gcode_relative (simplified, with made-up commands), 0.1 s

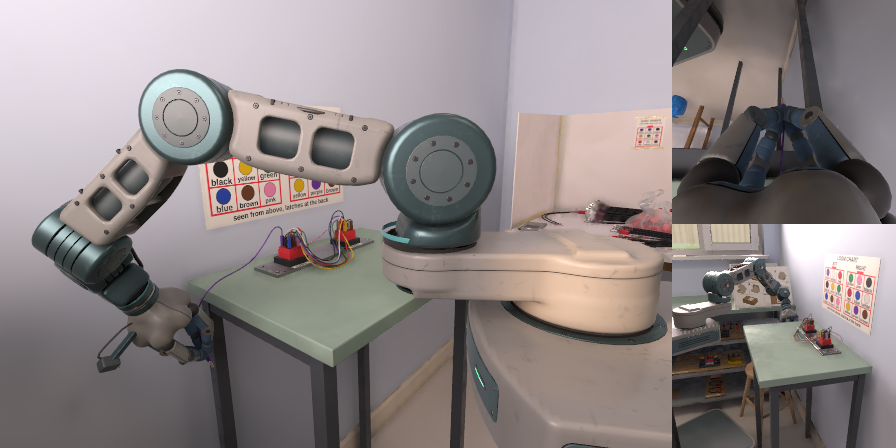R 638 -103 755, -17 -53 -83, 49 -78 39, 1, tips 0 -8 160, 8 0 160, 0 11 160, -11 0 160. Base. Camera 239 434 1120, 22 -95 -22, -98 -22 -4

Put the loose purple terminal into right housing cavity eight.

G91 G1 X-2.1 Y1.1 Z26.3 A0.3 B-0.2 C2.1 S0.0
